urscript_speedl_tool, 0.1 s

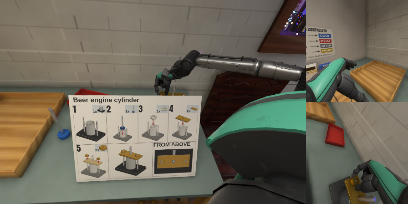R 69 412 544, 1 100 -1, -64 2 76, 4, tips 1 33 125, 29 59 125, 6 45 75, -10 41 67, -21 40 60. L -479 351 85, -9 67 73, 87 41 -27, 96, tips 15 12 123, 21 -106 124, 4 -106 125, -13 -107 122, -28 -104 102. Base. Head -41 37. Camera 555, 4 65 75, 100 -6 0

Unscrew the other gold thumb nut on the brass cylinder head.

speedl(in_tool([0.000, 0.000, 0.000, 0.00, 0.00, 0.00]), a=5) # right
rq_move(243) # right
set_thumb([-0.014, -0.013, -0.001]) # right
set_index([0.027, 0.013, 0.001]) # right
set_middle([0.000, 0.000, 0.000]) # right
set_ring([0.000, 0.000, 0.000]) # right
set_little([0.000, 0.000, 0.000]) # right
speedl(in_tool([0.000, 0.000, 0.000, 0.00, 0.00, 0.00]), a=5) # left
rq_move(0) # left
set_thumb([0.000, 0.000, 0.000]) # left
set_index([0.000, 0.000, 0.000]) # left
set_middle([0.000, 0.000, 0.000]) # left
set_ring([0.000, 0.000, 0.000]) # left
set_little([0.000, 0.000, 0.000]) # left
set_base([0.000, 0.000, 0.00])
set_head([0.00, 0.00])
